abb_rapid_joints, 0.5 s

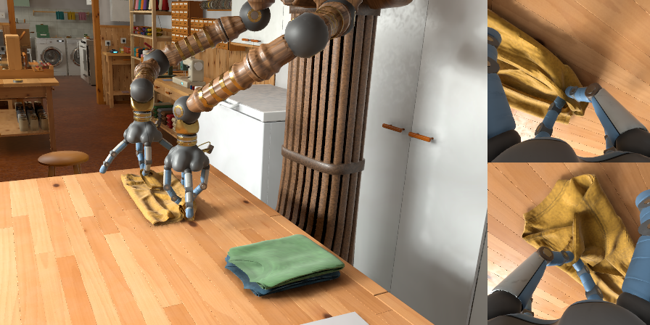R joints 35 64 -99 98 63 -85 -19, 641 -82 913, 1 0 -100, 10 99 0, 0, tips 0 1 171, 140 0 161, 0 20 177, -140 0 161. L joints 43 87 -124 104 77 -58 43, 620 221 896, 0 0 -100, -92 39 0, 1, tips 0 4 175, 140 0 160, 0 -17 175, -138 0 161. Torso joints 473. Base. Camera 1242 1494 1440, -52 -80 -28, -84 54 3
T_ROB_R: MoveAbsJ [35.3,64.3,-99.1,97.6,62.6,-85.1,-18.6], vmax, fine, tool0;
T_ROB_R: g_MoveTo 0.0;
T_ROB_R: Set_thumb [0.0,0.8,171.4];
T_ROB_R: Set_index [139.8,-0.2,160.6];
T_ROB_R: Set_middle [0.2,19.6,177.0];
T_ROB_R: Set_ring [-140.0,0.3,160.7];
T_ROB_L: MoveAbsJ [42.7,87.0,-123.5,103.5,77.2,-58.3,42.7], vmax, fine, tool0;
T_ROB_L: g_MoveTo 1.2;
T_ROB_L: Set_thumb [0.0,4.2,174.6];
T_ROB_L: Set_index [140.2,-0.2,160.4];
T_ROB_L: Set_middle [-0.1,-16.6,175.3];
T_ROB_L: Set_ring [-138.3,-0.3,161.5];
Set_torso [473.4];
Set_base [0.0,0.0,0.0];

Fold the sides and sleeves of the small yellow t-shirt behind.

T_ROB_R: MoveAbsJ [36.4,64.4,-99.2,100.0,62.7,-86.2,-17.4], vmax, fine, tool0;
T_ROB_R: Set_thumb [0.0,10.1,164.4];
T_ROB_R: Set_index [139.6,-0.2,160.8];
T_ROB_R: Set_middle [0.1,8.1,170.5];
T_ROB_R: Set_ring [-140.0,0.3,160.8];
T_ROB_L: MoveAbsJ [43.3,87.3,-123.2,104.4,77.3,-58.6,43.5], vmax, fine, tool0;
T_ROB_L: g_MoveTo 0.0;
T_ROB_L: Set_thumb [0.0,-9.6,164.6];
T_ROB_L: Set_index [139.3,-0.2,160.6];
T_ROB_L: Set_middle [-0.2,-5.0,169.1];
T_ROB_L: Set_ring [-139.9,-0.3,160.0];
Set_base [-0.1,-0.1,0.0];
